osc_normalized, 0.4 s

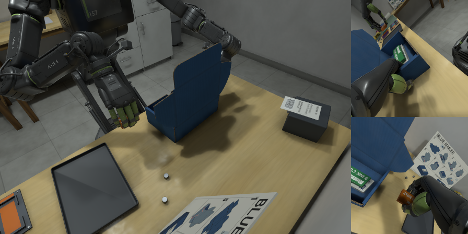R 535 -211 911, 0 -1 -100, 100 -4 0, 35, tips 15 20 124, 21 70 125, 3 70 125, -13 70 121, -28 67 109. L 549 121 800, 2 -4 -100, 7 100 -4, 3, tips 16 -46 121, 21 -64 125, 4 -64 124, -13 -63 121, -27 -63 109. Base. Camera 965 -392 1327, -55 47 -70, 68 73 -5

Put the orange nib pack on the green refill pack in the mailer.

[0.050, 0.707, 0.018, 0.004, 0.010, 0.057, 0.58, 0.000, 0.000, 0.000, 0.000, 0.000, 0.000, 0.000, 0.000, 0.000, 0.000, 0.000, 0.000, 0.000, 0.000, 0.000, 0.001, 0.005, -0.001, 0.000, 0.000, 0.000, 1.00, 0.000, 0.000, 0.000, 0.000, 0.000, 0.000, 0.000, 0.000, 0.000, 0.000, 0.000, 0.000, 0.000, 0.000, 0.000, 0.000, 0.000, 0.000]
